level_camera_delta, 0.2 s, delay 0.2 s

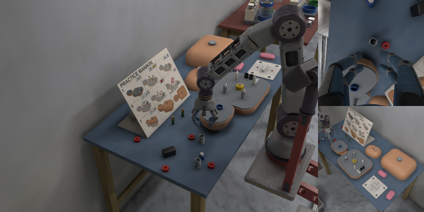R 160 1002 1211, 2 99 10, -99 0 14, 39, tips 18 -27 147, 18 28 147, -18 28 146, -18 -27 147. Base. Camera 1108, -3 60 80, 100 5 0

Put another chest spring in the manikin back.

R489534488500505501500t500500500i500501500m500500500r500501500 B500500500
